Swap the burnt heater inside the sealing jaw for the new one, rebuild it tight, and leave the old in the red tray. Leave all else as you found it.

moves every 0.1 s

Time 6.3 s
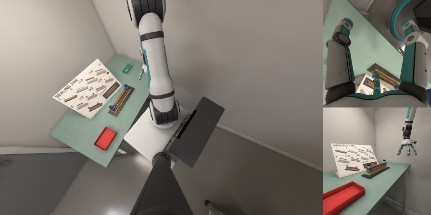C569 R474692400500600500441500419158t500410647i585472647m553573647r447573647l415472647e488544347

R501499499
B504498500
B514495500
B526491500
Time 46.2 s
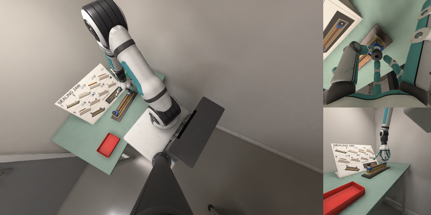C568 R427701375500600500580500441035t500474646i613463629m515521647r485521647l388464630e458547341

Rt500502500m499498500r501498500l499499499
Rt500505500m497496500r503496500
R501500500500498500500
R501500500500496500500t500505500m497496500r503496500l499500499
R501499499500491500500t500502499m499499499r501498499
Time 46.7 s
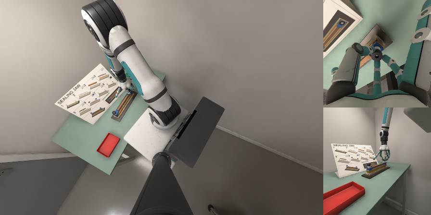C568 R427701375500600500582499443026t500479647i613463629m512517647r488517647l387463629e458548341

R501499499500484500500t500504497i498501502m498497497r502497497l502501502
R502499499500471501500t500508495i494502505m496494496r504495496l505502505
R501499499500458501500i493502506l507502506
R501499499500451500500t500509496i494502505l508503506
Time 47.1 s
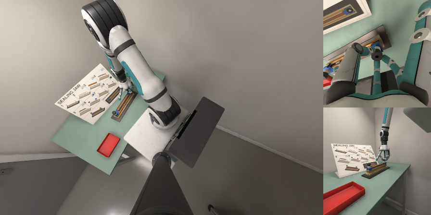C568 R427701375500600500598500480024t500479646i608465634m511516645r488516645l392465634e458547341

R501499499500449500500i494502505l507502505
R501498499500449500500t500508496i494502505l506502504
R502498499500450500500i494502504m496494497r504495497l506502504
R501499499500450500500l507502504
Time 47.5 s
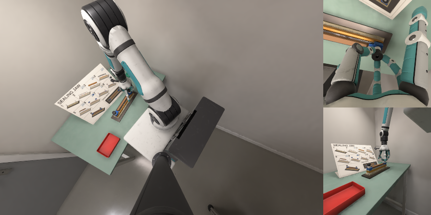C568 R427701375500600500585500552024t500480646i601467639m512516646r489516645l400468640e458547341

R501499499500450500500
R501499499500450500500i496501503l505502503
R501499499500450500500i494502503l505502503
R502499499499449500500i496501502
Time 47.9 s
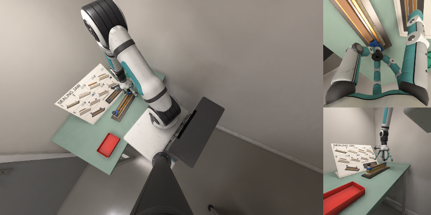C568 R427701375500600501528499596024t500480645i597469642m512517646r489516646l407470644e458547341

R502498499499449500500i499500500
R501499499500450500500t500507497i498501501l501500500
R501499499500450500500
R502499499500450500500
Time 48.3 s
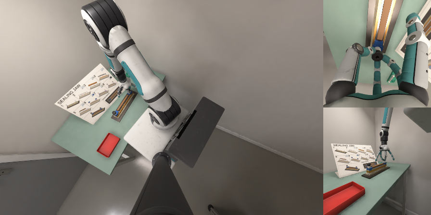C568 R427701375500600500456500590024t500481645i593470644m512517646r489517646l410471645e458547341

R502499499500450500500i497501501m496493496l501500500
R501499499500450500500
R501499499500450500500
R502499499500450500500i499500501
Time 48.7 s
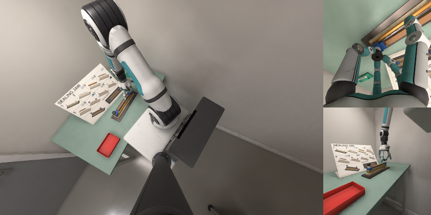C568 R427701375500600500407500536024t500480646i590471645m512516646r488516646l411471645e458547341

R502499499500452500500
R502498499500462499500
R502496499500475499500
R502494499500485500500
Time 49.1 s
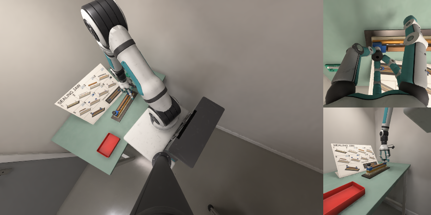C568 R427701375500600500402500481024t500480646i590471645m511517646r488516646l411471645e458547341

R502493499500490500500
R502490499500494500500
R501489499
R500492500
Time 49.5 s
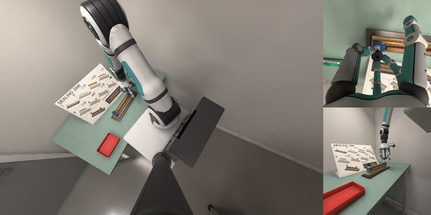C568 R427697374500600500404500471024t500480646i590471646m512516646r489516645l411471645e460544339

hold
hold
hold
hold
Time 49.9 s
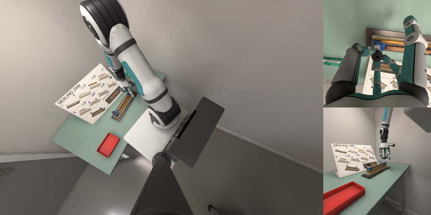C568 R427696375500600500404500471024t500480646i590471646m512516646r489516645l411471645e460544339

R505496500500502500500
R509494501500505500500
R516498502500511500500
R524505502500517500500
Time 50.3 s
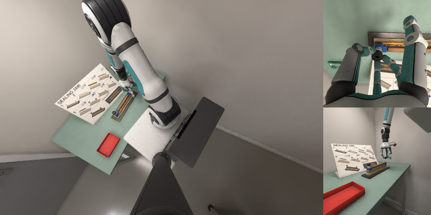C568 R431696375500600500402500483024t500480646i589471646m512516646r489516645l411471645e462543339

R533514503500523500500
R538521504500527500500
R540527503500529500500
R538529503500528500500
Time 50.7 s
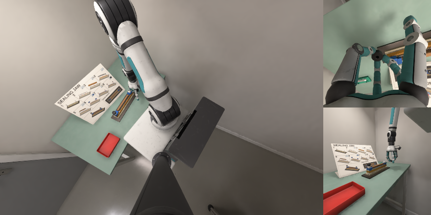C568 R447706376500600500402500522024t500480646i589471646m512516646r489516645l411471645e466546346

R533530502500524500500
R525529502500518500500
R515526501500511500500
R507522500
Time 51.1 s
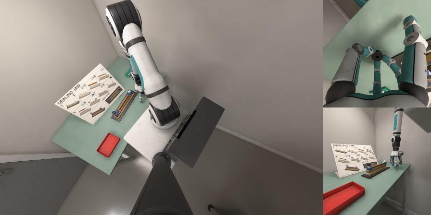C568 R456718377500600499410500544024t500480646i589471646m512516646r489516645l411471645e467555356

R502516500
R501510500501500500500
R501504499
Rt500507496i501500499m495494497r504495498
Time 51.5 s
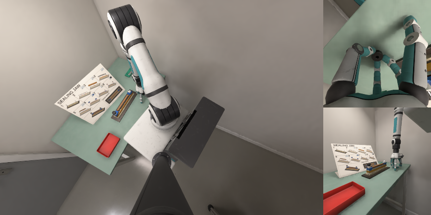C568 R456722377500600500410500544024t500480646i589471646m512516646r489516645l411471645e466559359

hold
hold
Rt500504498i499500500m498497498r502498498
Rt500500501i499500501m500500499r500500499
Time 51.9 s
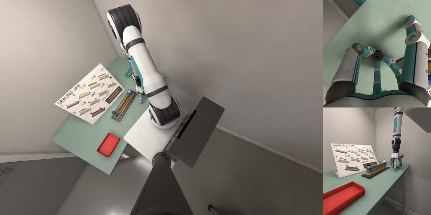C568 R456722377500600500410500544025t500480646i590471645m512517646r488517646l411471645e466559359

Rt500499500
Rm501500500r500501500
Rt500499499m501501500r499501500
hold
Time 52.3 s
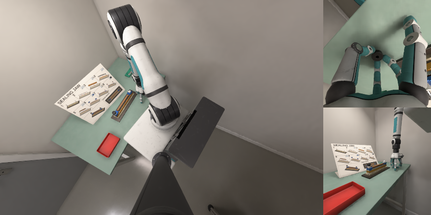C568 R456722377500600500410500544028t500478646i589471646m513518646r488518646l411471645e466559359

Rt500496500m502503500r498503500
Rt500497500
Rt500497500i511497494r498503500l489497494
Rt500498501i516495490m501502501r498502501l484495491
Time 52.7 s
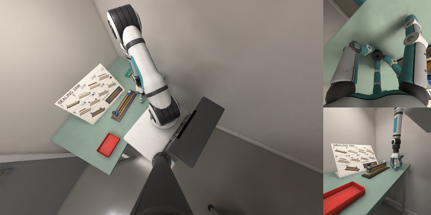C568 R456722377500600500410500544034t500475646i594470643m515520646r486520646l406469642e466559359

Ri515495490l484495490
Ri510496492m501501501l487496490
Ri510497492m501501500l491497493
Rl494498495
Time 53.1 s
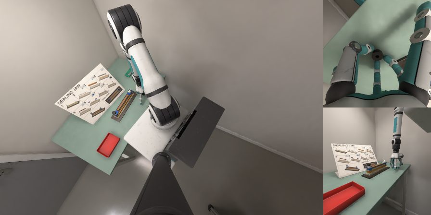C568 R456722377500600500410500544037t500473647i609464632m516521647r485521647l389464631e466559359

Ri505498495
R500496500t500498500m501502500r499502500l499500499
R500490500l499500499
R500485498500502500500i504499496m501501500
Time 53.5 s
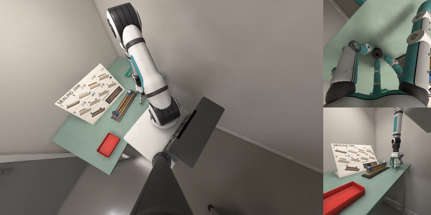C568 R456719377500600500410500544040t500472647i609464633m516523646r484523647l388464630e467558358

R498482495500505500500i504499496
R492481491500512500500
R486482485500521500500i504499496
R480483479500530500500i504499496
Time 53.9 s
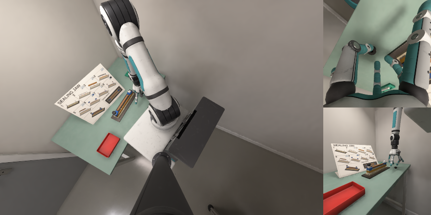C568 R451712373500600500423500564041t500472647i610464632m517523646r484523647l387464629e466551351

R476483474500537500500
R473483472500540500500
R473484472499541501500
R473485472499541501500
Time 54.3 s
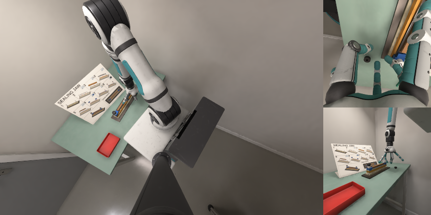C568 R440705361500600500471500596041t500471647i610464632m517523646r484523647l387464629e460545341

R473486472500542500500
R473487472500542500500
R473487472500542501500
R473488472500542501500
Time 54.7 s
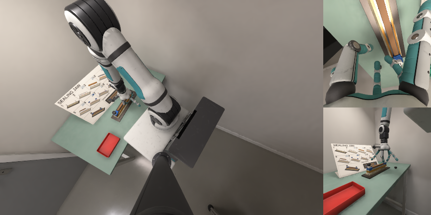C568 R428699350501600501532499595041t500471647i610464632m517523646r484523647l387464629e456541330

R473488471499542501500
R473489472499542501500
R473489472499542501500
R473491472500542500500
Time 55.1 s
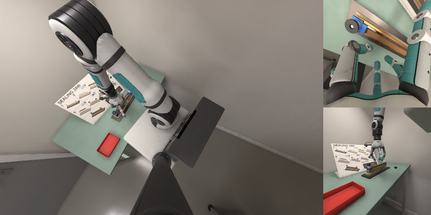C568 R415695337500600500581500559041t500471647i610464632m517523646r484523647l387464629e453539320

R473492472500542500500
R474493473500541501500
R478495476499536501500
R482498481499530501500
